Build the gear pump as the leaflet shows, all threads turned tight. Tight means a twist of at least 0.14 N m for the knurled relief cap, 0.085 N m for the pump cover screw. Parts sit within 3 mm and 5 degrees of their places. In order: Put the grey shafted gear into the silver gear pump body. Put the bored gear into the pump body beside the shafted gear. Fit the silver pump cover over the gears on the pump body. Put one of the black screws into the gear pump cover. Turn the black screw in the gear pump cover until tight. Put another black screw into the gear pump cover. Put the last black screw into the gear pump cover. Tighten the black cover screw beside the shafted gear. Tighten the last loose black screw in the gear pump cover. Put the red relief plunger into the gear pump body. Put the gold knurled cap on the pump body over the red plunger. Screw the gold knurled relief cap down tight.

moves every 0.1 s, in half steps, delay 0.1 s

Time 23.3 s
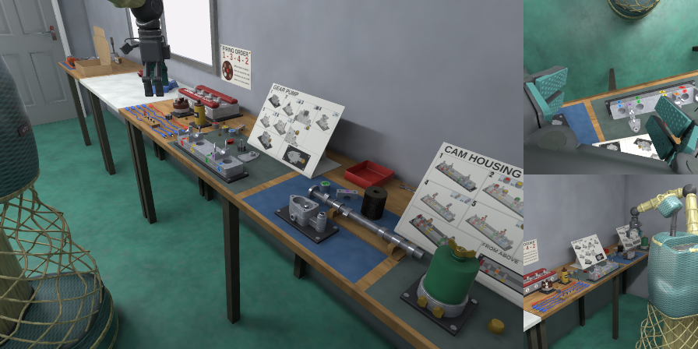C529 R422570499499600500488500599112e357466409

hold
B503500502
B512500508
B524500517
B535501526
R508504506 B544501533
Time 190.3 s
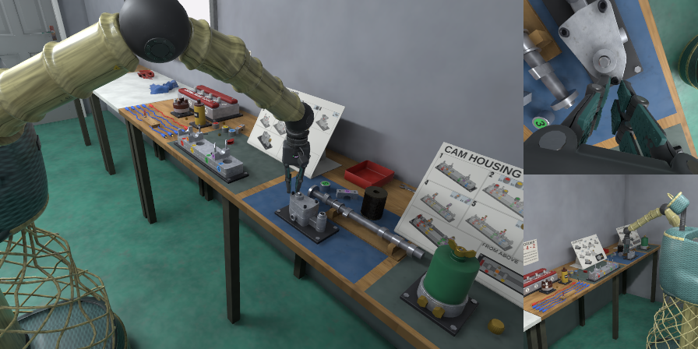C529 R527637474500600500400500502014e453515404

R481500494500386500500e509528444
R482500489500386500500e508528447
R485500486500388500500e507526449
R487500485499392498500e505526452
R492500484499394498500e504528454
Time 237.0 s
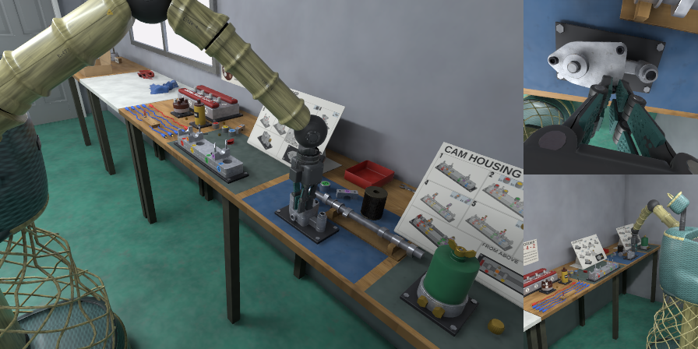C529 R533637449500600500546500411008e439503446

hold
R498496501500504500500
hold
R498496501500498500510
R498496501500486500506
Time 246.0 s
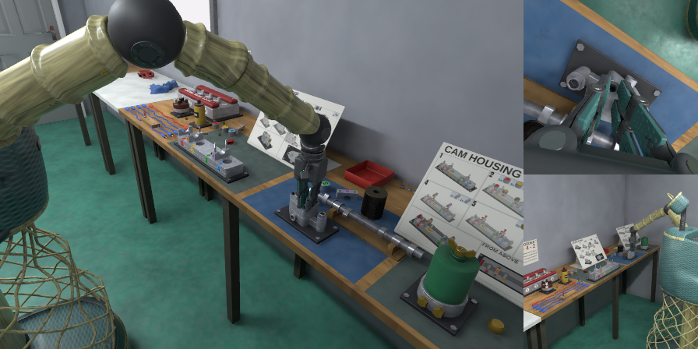C529 R536638452500600500414500551014e453516392

R496500501500472500500
hold
hold
R498498501500500500486
hold
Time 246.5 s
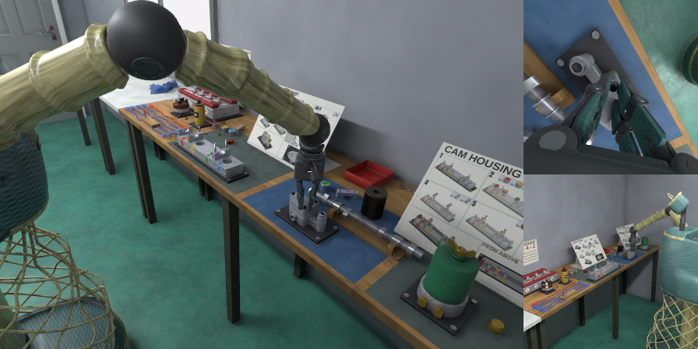C529 R535638453500600500402500521014e454519388

hold
hold
R498500501500502500500
R500500500500522500500
R502500499500546500500
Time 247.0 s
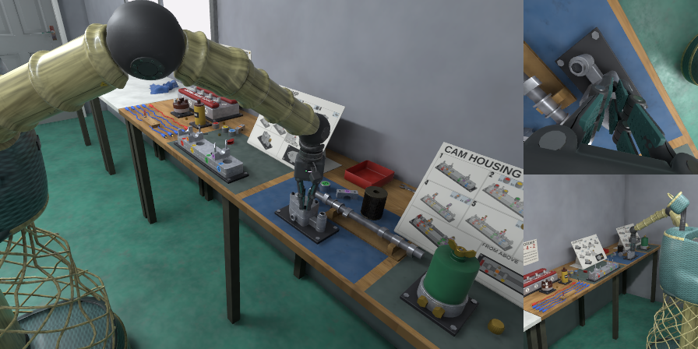C529 R535638452500600500403500523008e454519388

R504500499500578500500
R505500496500604500500e494478540
R504500494500616500500
R504500492500618500500
R501500491499620503500
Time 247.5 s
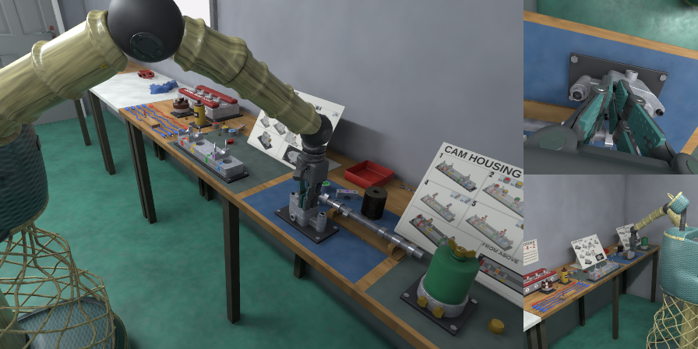C529 R537638451500600501454499589008e452514396

R499500492499620503500e487474557
R496500493498618501500e485474557
R494500494498618501500
R492500494498620501500
R491500497499620503500
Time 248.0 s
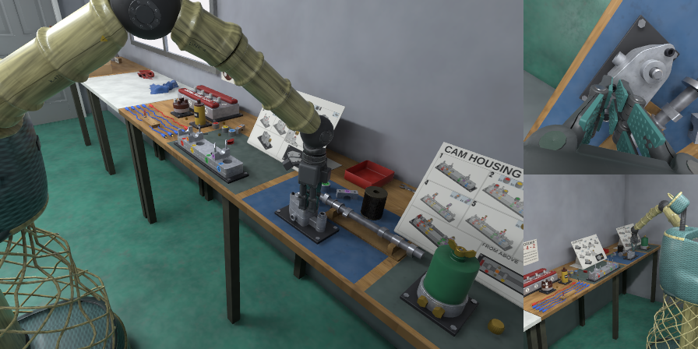C529 R537638448500600501560499580008e449507411

R489500497499618503500e483486569
R489500499498618501500e481488569
R488500502498618501500
R489502504500618500500
R491502505500602500500
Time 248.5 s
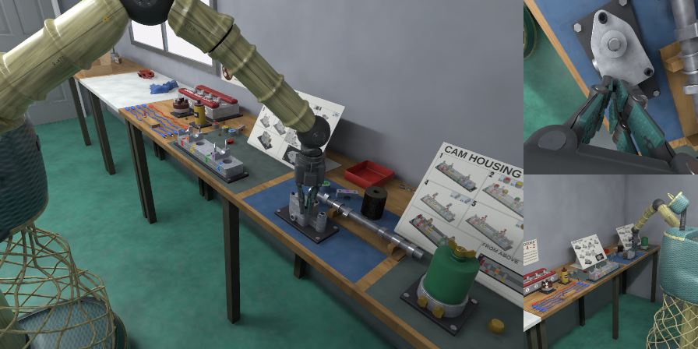C529 R534637447500600500598500482008e444503430

R493502504498578501500
R495502504499546503500
R496502501501518502500
R498502501
R498502501500500500500
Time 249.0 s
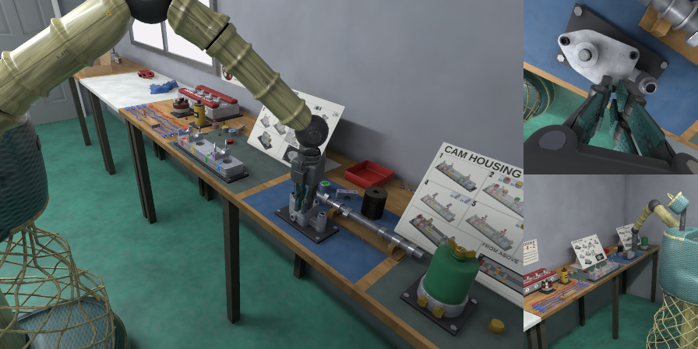C529 R533637448500600500578500437009e441503442

hold
R498502501500498500510
R497502499500498500508
R498500501
hold
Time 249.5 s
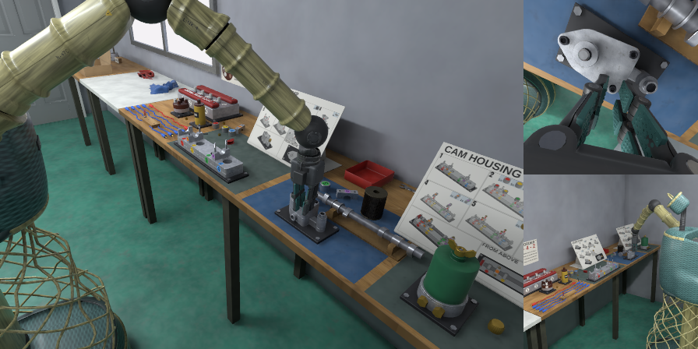C529 R533637448500600500578500437017e441503442

hold
hold
R500486500500500500503
R500466500
R498436501500494500500
R498414501500488500500e474454483
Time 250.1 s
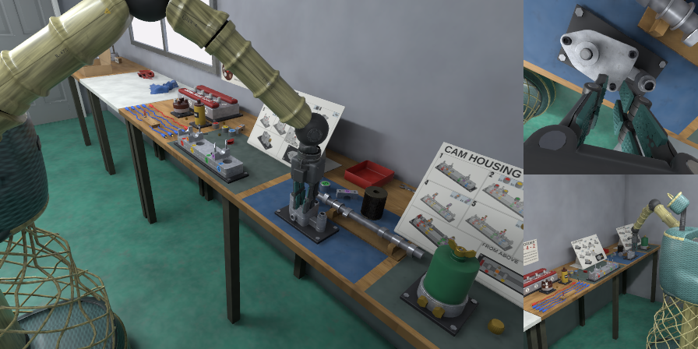C529 R533634448500600500578500437020e439501442

R498410501498482501500e474454477
R497420499498478501500e475460476
R491438499500478500500e477466480
R487448498500480500500
R478456497500482500500
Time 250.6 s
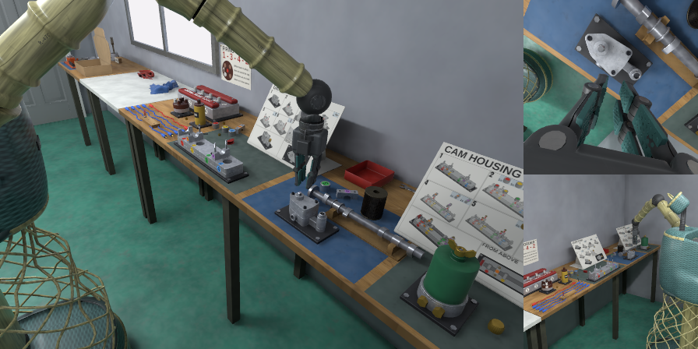C529 R532613448500600500587500451020e432490437

R473460494500484500500
R466468492501484502500
R460472492501482502500
R450478489500480500500
R439482486498478501500
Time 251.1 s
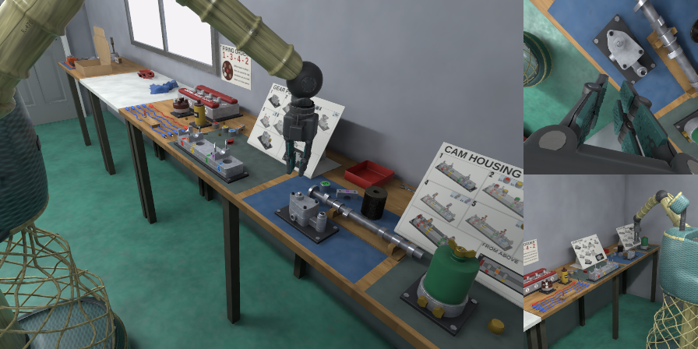C529 R524604446500600500594500466020e424480432

R417482483498472501500
R399480481500464500500e438440451
R389478477500462500500e433440442
R395480475501462502500
R412484481499468503500
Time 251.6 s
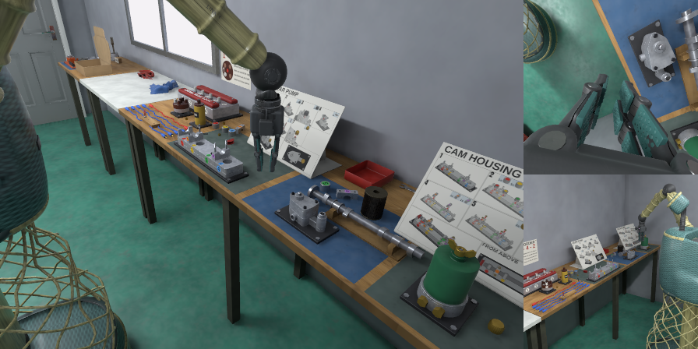C529 R501599441501600500600499494020e409465422

R432488486499476503500
R453492492499482503500
R473496494501490502500
R489498497500496500500
hold
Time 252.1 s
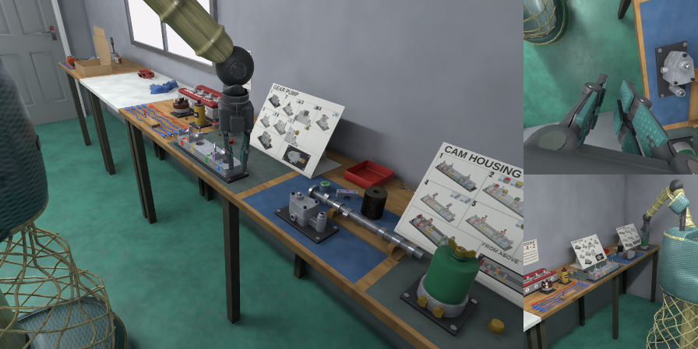C529 R485596438500600500599500515020e398458414

hold
hold
hold
B506500507
B517500521
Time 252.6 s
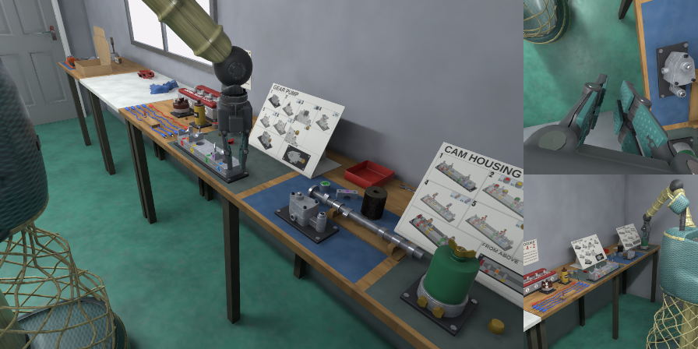C529 R484596438500600500599500516020e397458414

B529501536
R506506511 B540502549
B548503559
B554503566
R499498504 B557504569
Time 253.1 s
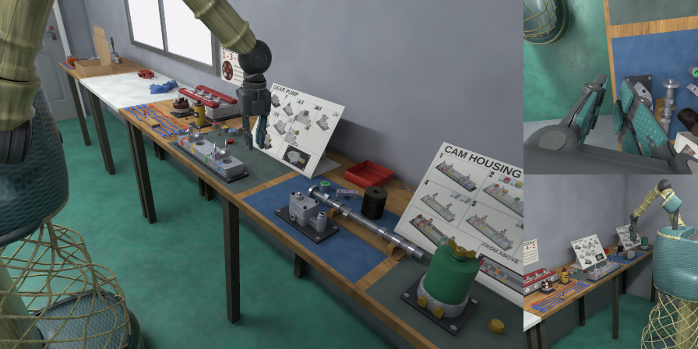C529 R498596475500600500595499530020e416458439

B558504571
B556504568
B551503561
B543502552
R496496495 B534502540
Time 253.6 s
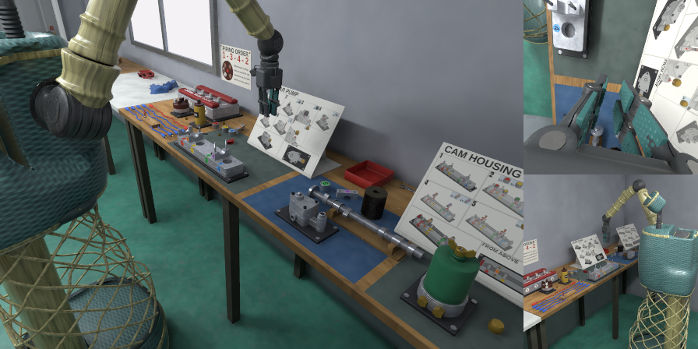C529 R508596545500600500585500553020e437458488

B522501527
R498498494 B510501512
R499496490 B502500507
B500500515
B499500527
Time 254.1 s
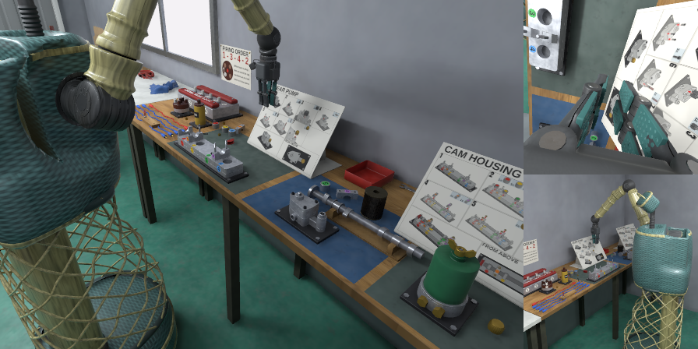C529 R508596568500600500580500561020e442458506

B499500538
R497500505 B500500547
R496498501 B500500555
B499500562
B499501570
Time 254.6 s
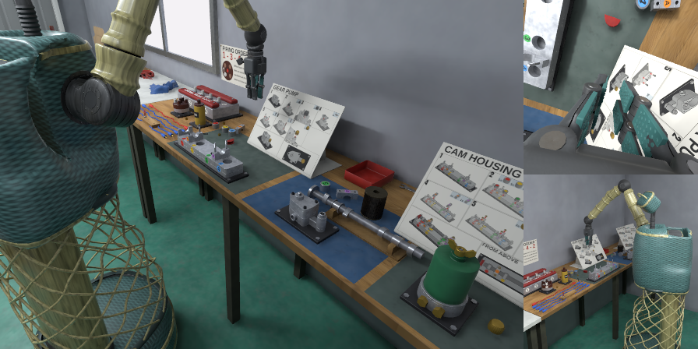C529 R493596592500600500570500572020e438458521

B500501575
R496498501 B500501577
B500501578
B500501579
B500501577
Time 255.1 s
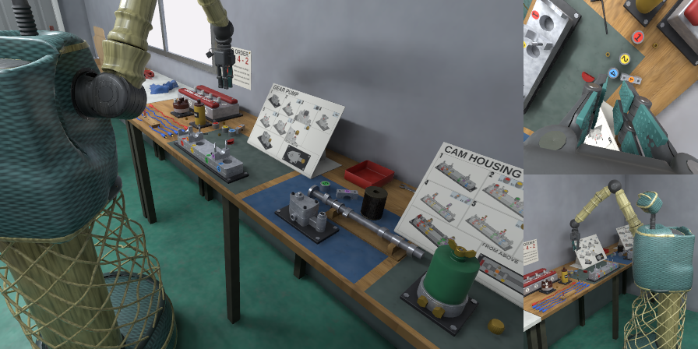C529 R457596632500600500547500588020e424458548

B500501574
B499501569
B499501563
R501498497 B500501556
B500501546
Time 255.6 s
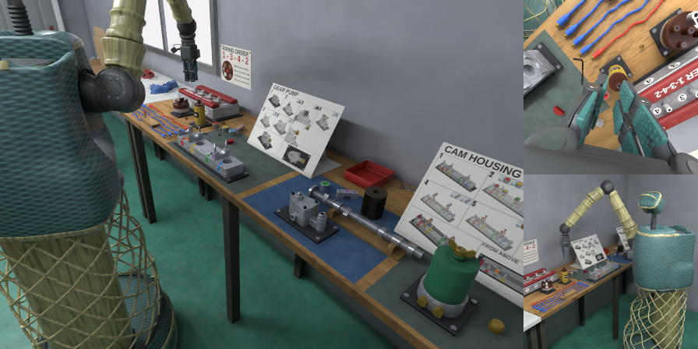C529 R413596659500600500522500598020e403458569

R502500499 B499501536
B499501526
R503498497 B500501515
R504500499
hold
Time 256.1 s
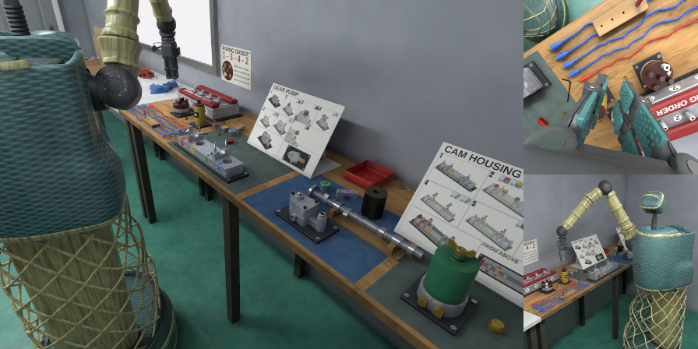C529 R391596667501600500509500600020e393458577

hold
hold
hold
hold
hold
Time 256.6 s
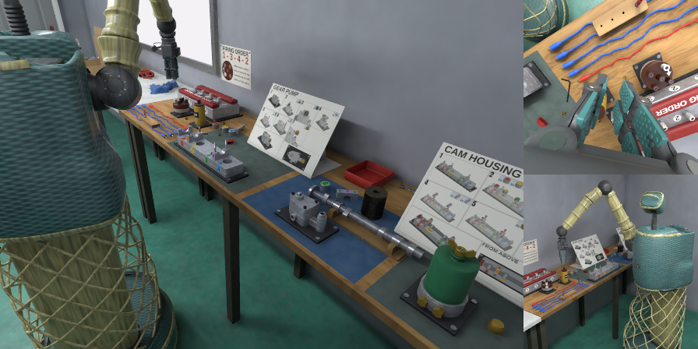C529 R392596667500600500509500600020e393458577

hold
hold
hold
R490508501500496500500 B500500500
R477518506500492500500
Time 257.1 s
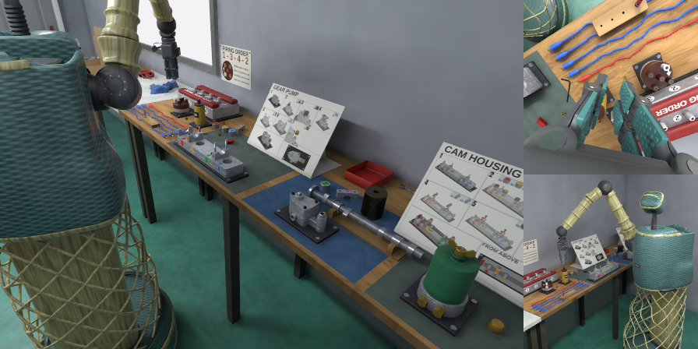C529 R392596667500600500509500600020e393458577

R458536512500486500500
R438552516500480500500
R423564521500474500500
R415570522500472500500
R413574522500470500500e471544564
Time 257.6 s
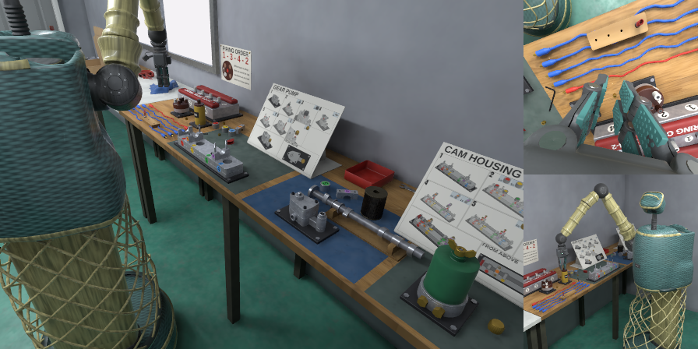C529 R377609671501600500491500600020e388463587

R415572522501472502500
R425568521501474502500
R432562518501476502500
R444554514503478501500
R455548511503484501500
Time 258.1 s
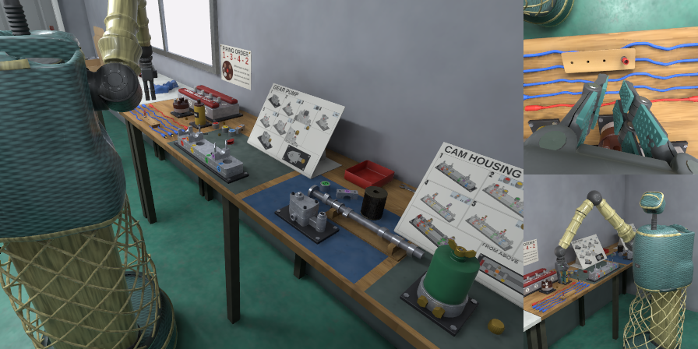C529 R356628677500600500467500594020e378476603

R471540507501490502500
R484534503500494500500
R492526502500496500500
R496518499
R500508500
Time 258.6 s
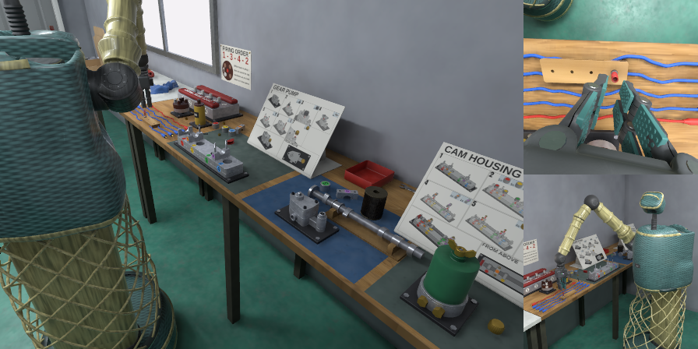C529 R350637679500600500460500592020e373483610

hold
hold
R499500498
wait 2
R501512502
R501522502
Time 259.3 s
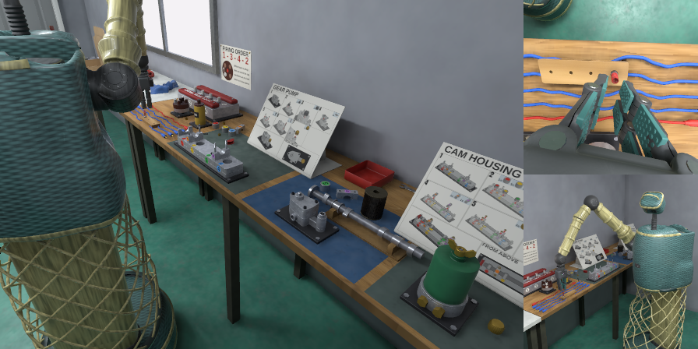C529 R351638678500600500460500592020e373484610

R501524502
R501516502
R500508500
hold
hold
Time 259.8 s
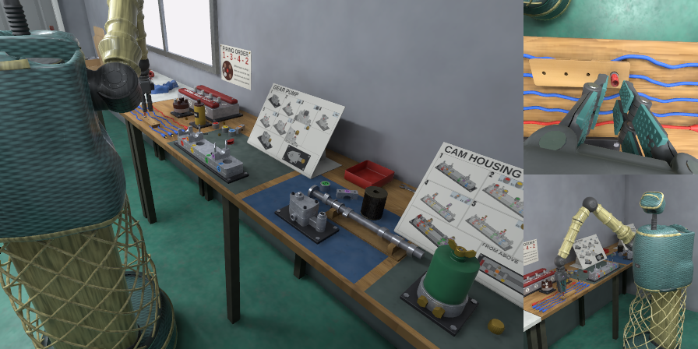C529 R351643679500600500460500592020e372487613

R499500498500500500480
hold
hold
hold
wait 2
R500488500
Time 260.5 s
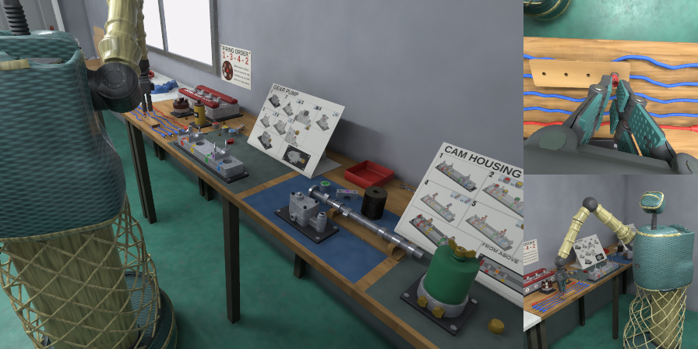C529 R351643679500600500460500592010e372487613

R500476500e511486488
R500454500e516474478
R500436500e515464468
R497432499e512464465
R497440497e510468467
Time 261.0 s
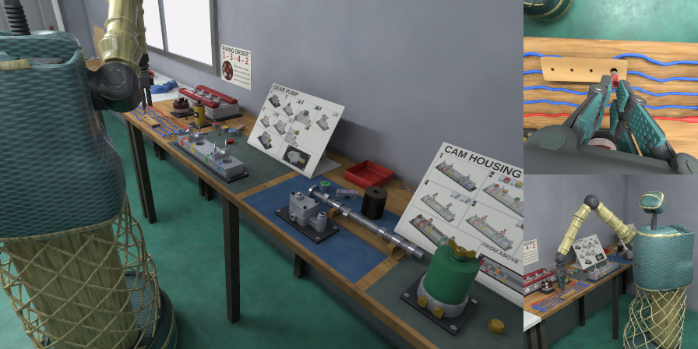C529 R351634679500600500460500592010e375481608

R501448496
R502454493
R503458491
R501458485
R502460480
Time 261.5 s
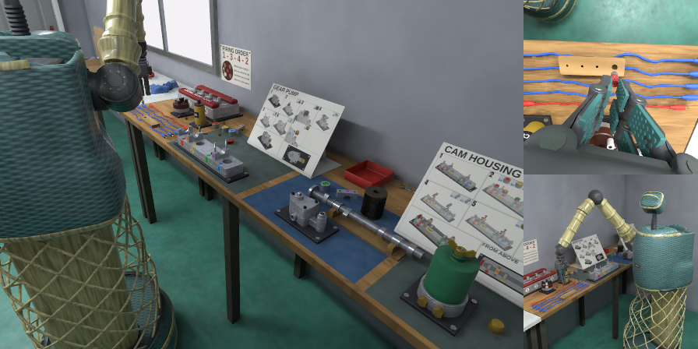C529 R351620677500600500460500592010e377474600

R505464475
R506468473
R507472470
R508476466e515476468
R508478466e515478468
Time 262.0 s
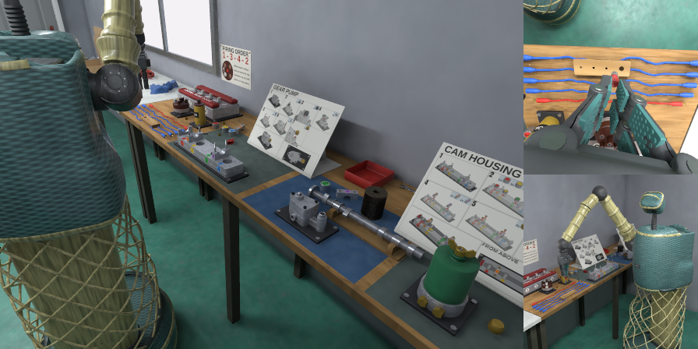C529 R352611671500600500460500592010e379467591

R507484470500500500500e508482474
R504488480e505488482
R501494489e504494492
hold
hold
